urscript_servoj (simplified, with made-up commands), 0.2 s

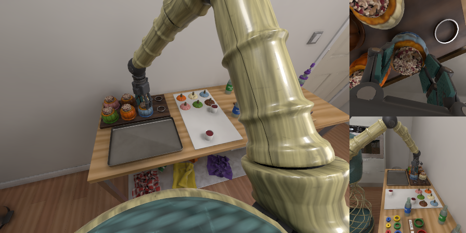R joints 132 3 26 93 -29 -46 84, 785 -22 98, 0 1 -100, -73 -68 0, 62. Torso joints 649. Base. Head -16 45. Camera 128 -23 620, 67 -20 -71, -28 -96 0
servoj([2.2981, 0.0499, 0.4505, 1.6219, -0.5040, -0.8069, 1.4612])
rq_move(115)
set_torso([0.649])
set_base([0.000, 0.000, 0.0000])
set_head([-0.2848, 0.7906])

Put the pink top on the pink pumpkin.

servoj([2.3185, 0.0576, 0.4538, 1.6223, -0.4956, -0.8273, 1.4524])
set_base([0.000, 0.000, 0.0004])
